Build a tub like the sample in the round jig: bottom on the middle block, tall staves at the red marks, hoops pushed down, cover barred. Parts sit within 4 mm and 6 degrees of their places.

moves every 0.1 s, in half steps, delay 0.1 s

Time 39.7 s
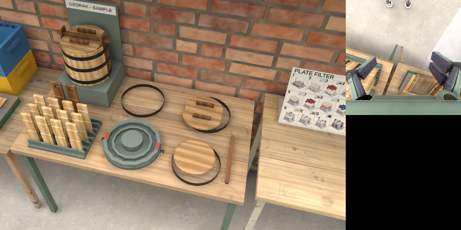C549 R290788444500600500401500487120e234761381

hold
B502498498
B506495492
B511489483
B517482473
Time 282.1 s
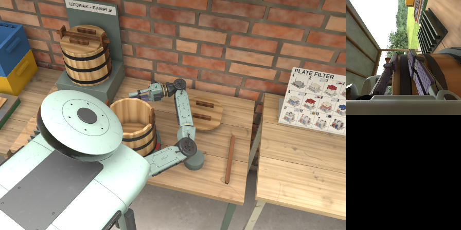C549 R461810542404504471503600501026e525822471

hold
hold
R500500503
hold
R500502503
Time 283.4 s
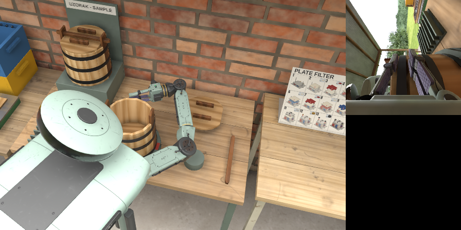C549 R461812543404503471503600501026e524822472

R501502526
R502502517
R501500507
hold
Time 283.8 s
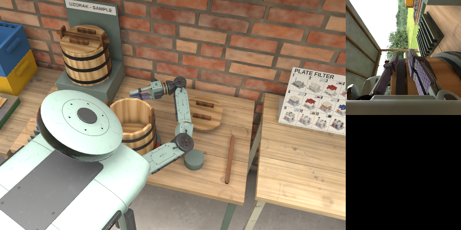C549 R462812548404503471503600501026e521820476

hold
hold
R525504508500506500500
R553508515500512500500
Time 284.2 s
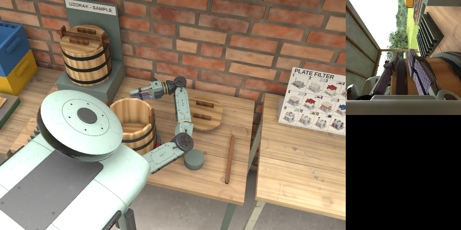C549 R462812548404503471503600501026e521820476

R584512521500518500500
R595514519500522500500
R605512505500526500500
R603508488500528500500e544504441
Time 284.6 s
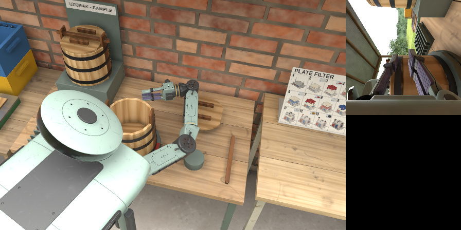C549 R479815552401503485503600501026e524819473

R605506468500532500500e556512412
R602504453500534500500
R597502438500536500500
R590500430500536500500
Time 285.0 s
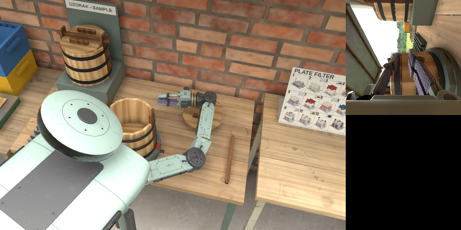C549 R500816545400503507503600500026e534822457

R580500418500538500500
R568500410500540500500
R547502402498542501500
R531500395498546501500
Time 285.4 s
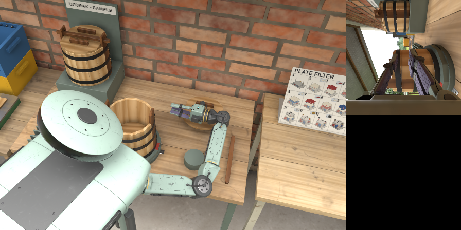C549 R515816528406503535503600499026e540830428

R514500390500546500500
R503500390501544502500e433550333
R496500390501542502500
R494500395501540502500
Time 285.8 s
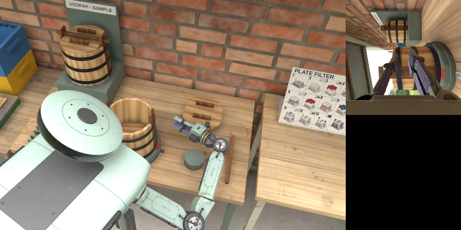C549 R517816505423502564502600498026e531841392

R494500419500530500500
R496500446500520500500
R499500474
R499502490
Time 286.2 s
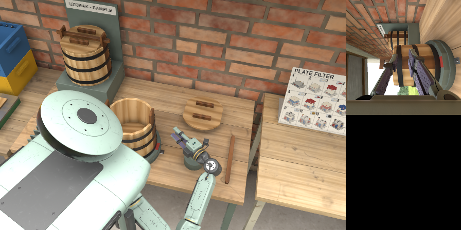C549 R516815490438502578501600499026e514848370

hold
hold
R500500500500500500500
B494503500
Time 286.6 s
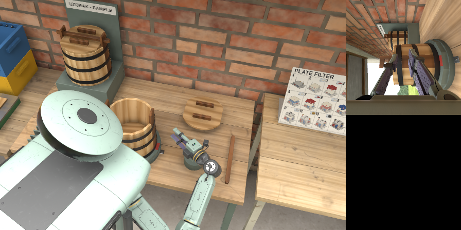C549 R516816490437502578501600498026e512848369

B484507500
B471513500
B460519500
B450523500
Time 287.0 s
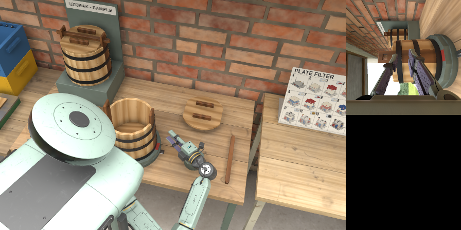C549 R509816485438502578501600499026e507848365

B444526500
B440527500
B439528500
B440528500
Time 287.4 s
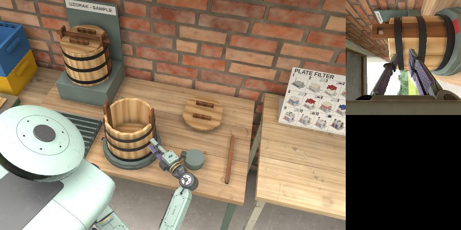C549 R487816472438502578501600499026e487848353

B446526500
B452522500
B462518500
B473512500
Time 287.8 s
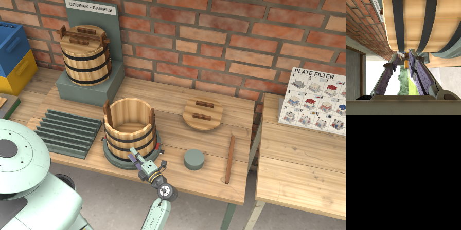C549 R467815459438502578501600499026e465848339

B485507500
hold
hold
hold
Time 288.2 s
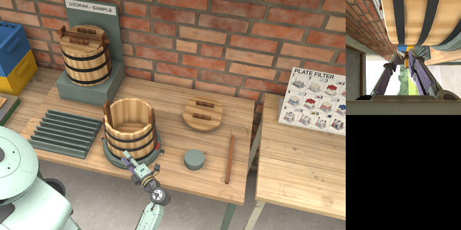C549 R462816456438502578501600499026e458848335

hold
hold
hold
R485500510
R467500520
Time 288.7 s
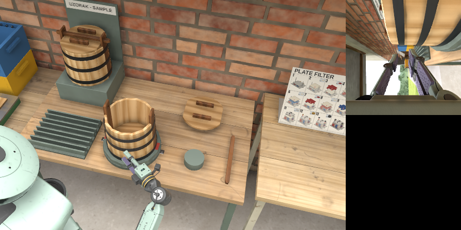C549 R462816456438502578501600499026e458848335

R449502530
R443502535
R439502539
R438500538
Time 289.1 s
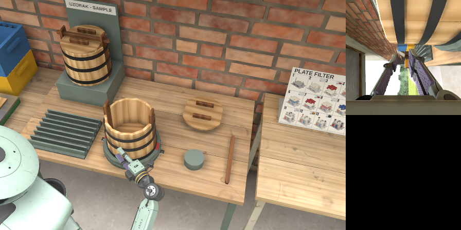C549 R453816461438502578501600499026e458849337

R449500530
R460500524
R480500514
hold
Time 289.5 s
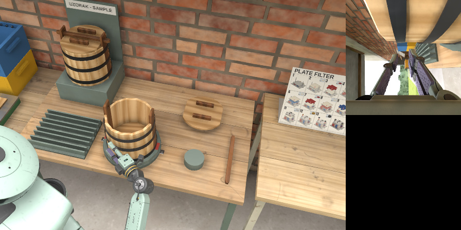C549 R442816468438502578501600499026e460849339

R498502501
hold
hold
hold
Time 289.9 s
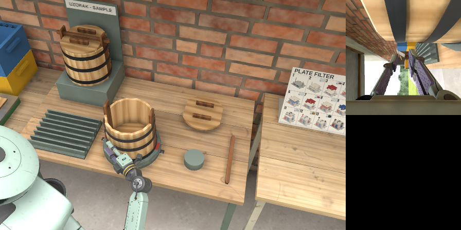C549 R441816469438502578501600499026e461849339

hold
R504498507
R507496518
R508496522500498500500
R507498518
R505498512
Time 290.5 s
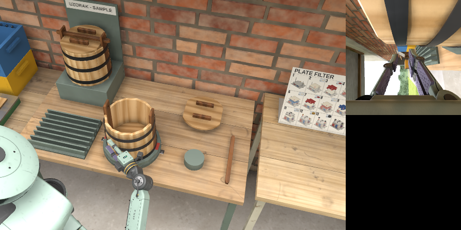C549 R442815472437502578501600498026e463848342

R505498509
R504496505
R501492502
R500490500
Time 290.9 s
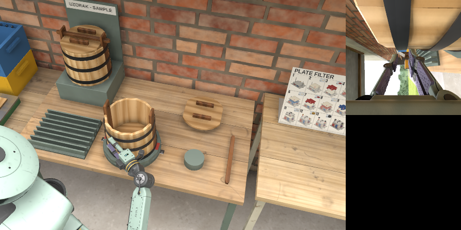C549 R443815474437502578501600499026e465848344

R500490500
R500490500
R500488500
R500492500
